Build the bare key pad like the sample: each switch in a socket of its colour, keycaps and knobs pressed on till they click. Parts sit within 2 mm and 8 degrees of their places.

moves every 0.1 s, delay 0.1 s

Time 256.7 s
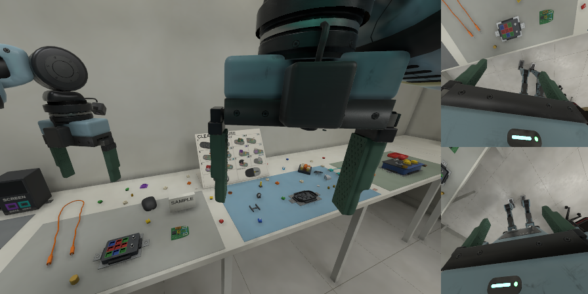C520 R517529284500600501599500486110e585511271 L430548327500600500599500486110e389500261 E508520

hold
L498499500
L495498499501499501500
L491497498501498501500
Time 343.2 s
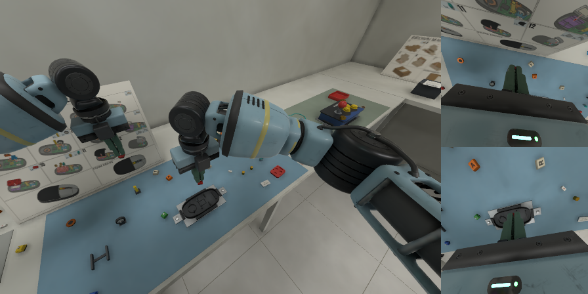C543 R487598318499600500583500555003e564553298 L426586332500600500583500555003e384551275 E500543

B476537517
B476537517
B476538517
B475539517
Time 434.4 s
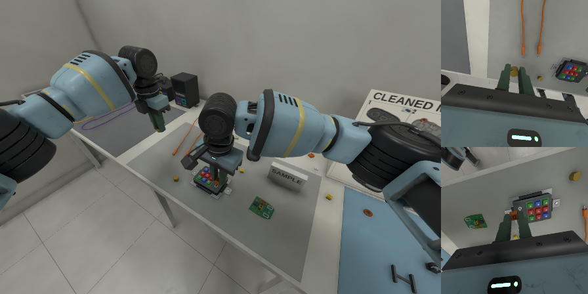C543 R501598317501600500415500553016e575550297 L448585362500600500585500447017e415544293 E500543

hold
hold
hold
hold
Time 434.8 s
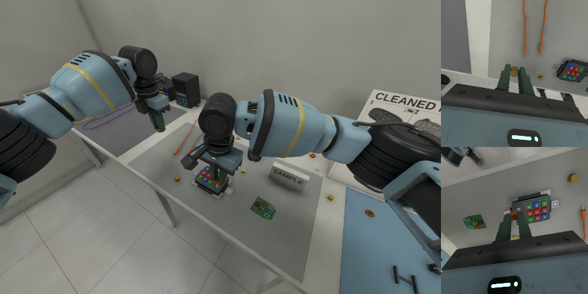C543 R501598317500600500415500553016e576550297 L448585362500600500585500447017e416544293 E500543

R494500509
R488499517
R487499518
R489500515
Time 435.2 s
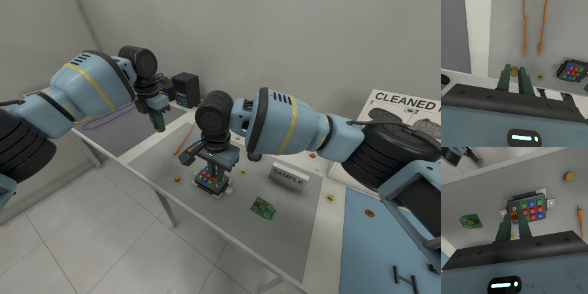C543 R499598321500600500415500553016e572550297 L448585362500600500585500447017e416544293 E500543

R494500509
hold
hold
hold
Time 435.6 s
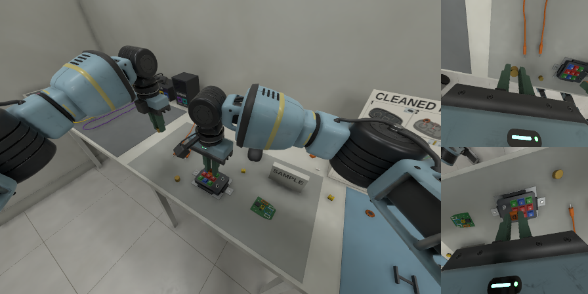C543 R496598325501600500415500553016e568550298 L448585362500600500585500447017e416544293 E500543

hold
R502514504
R503525508
R503522507
R501511502
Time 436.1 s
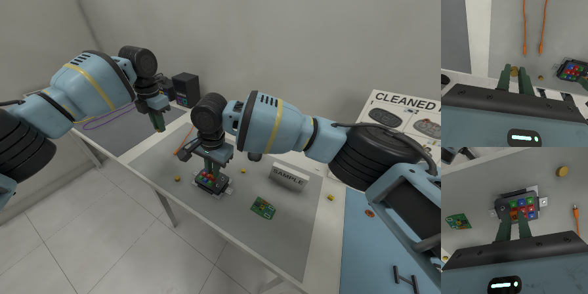C543 R497604327501600500415500553016e568553297 L448585362500600500585500447017e416544293 E500543

R500504500
hold
hold
hold
hold
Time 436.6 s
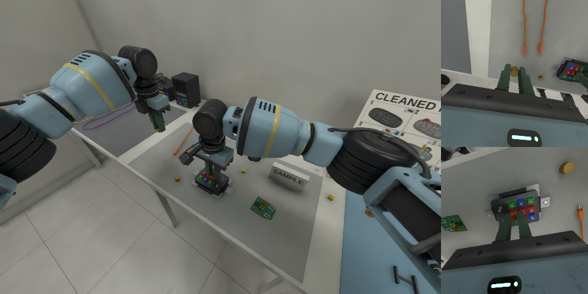C543 R497606327501600500415500553016e568554297 L448585362500600500585500447017e416544293 E500543

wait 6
R500501499501500500500
R500503499
R500504500
hold
R500501500
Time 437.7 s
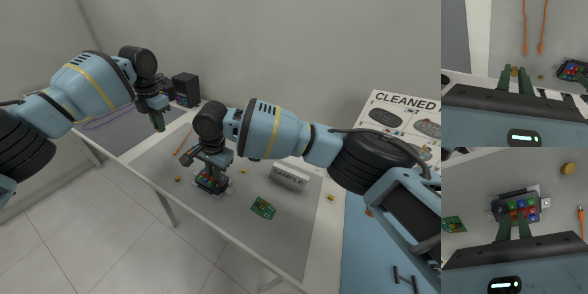C543 R497607327501600501415500553016e568555297 L448585362500600500585500447017e416544293 E500543

hold
hold
hold
R500501500500500500505
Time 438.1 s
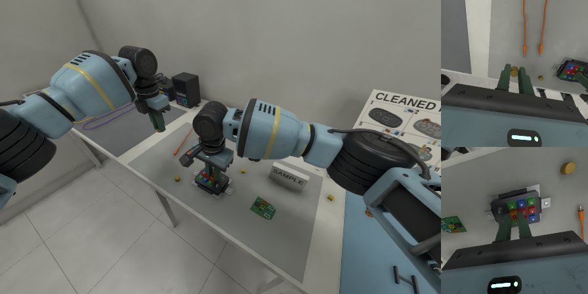C543 R497607327500600501415500553016e568555297 L448585362500600500585500447017e416544293 E500543

hold
hold
hold
R500498500
R500494499
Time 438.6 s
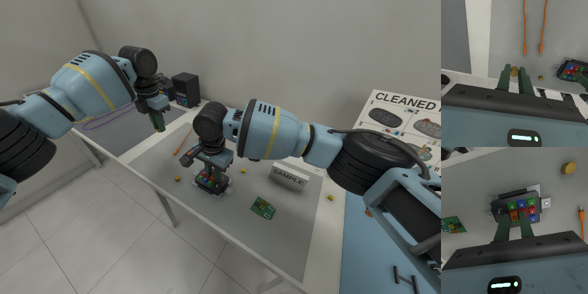C543 R497608327501600501415500553021e568555297 L448585362500600500585500447017e416544293 E500543

R500493499
R500496500499500500500
R500499500
hold
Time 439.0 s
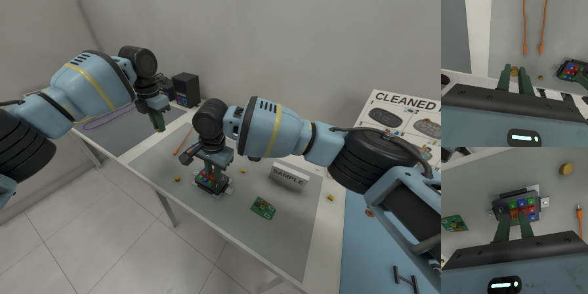C543 R497606327500600501415500553021e568554297 L448585362500600500585500447017e416544293 E500543

R500500500500500500479
hold
hold
hold
